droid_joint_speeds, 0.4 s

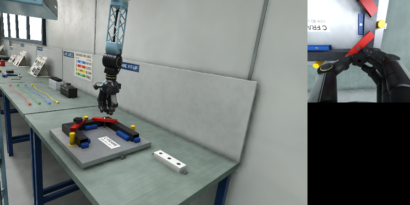R joints -41 71 2 112 -9 -4 -62, 421 355 137, -2 5 -100, -38 93 5, 37, tips 0 -28 176, 30 20 176, 0 33 179, -30 20 176. Torso joints 965. Camera 277 -773 481, 34 91 -24, 94 -32 10

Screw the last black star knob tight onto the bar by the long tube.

[-0.01, 0.07, 0.00, 0.04, 0.17, -0.10, -0.16, 0.85, 0.000, -0.006, 0.002, 0.000, 0.003, 0.000, 0.000, 0.004, -0.002, 0.000, 0.003, 0.000, 0.002]
